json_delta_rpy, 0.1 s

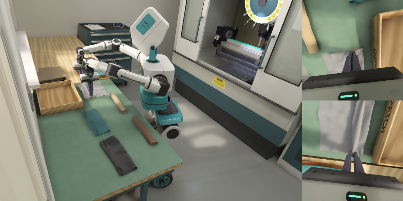R 593 -298 37, 0 1 -100, 94 34 1, 10. L 512 -74 36, 0 0 -100, 94 34 0, 3. Base. Camera 363 1351 837, -19 -84 -51, -98 17 8

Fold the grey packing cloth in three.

{"right": {"position": {"x": 1.2, "y": 0.3, "z": -3.0}, "grip": 0.04}, "left": {"position": {"x": 0.7, "y": 0.3, "z": -2.5}, "grip": 0.00}}
